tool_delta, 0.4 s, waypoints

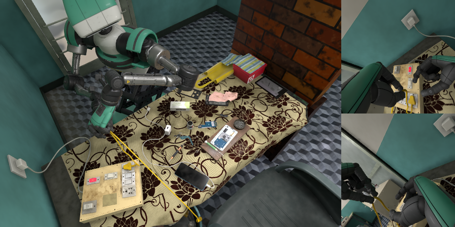R -321 741 442, 77 3 -64, -64 0 -77, 15, tips 15 24 125, 16 66 125, 6 43 74, -10 40 66, -21 39 59. L -293 682 420, 8 99 -9, 72 0 69, 0, tips 15 -36 125, 17 -51 126, 6 -45 63, -10 -43 56, -22 -42 51. Camera 937, -6 81 58, 100 7 0

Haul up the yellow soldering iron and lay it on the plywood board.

R512498534499503499490t500508499i500496499m501500500r500500500l501499501 L501500499t502477491i504522490m500500500r500500500l500500500
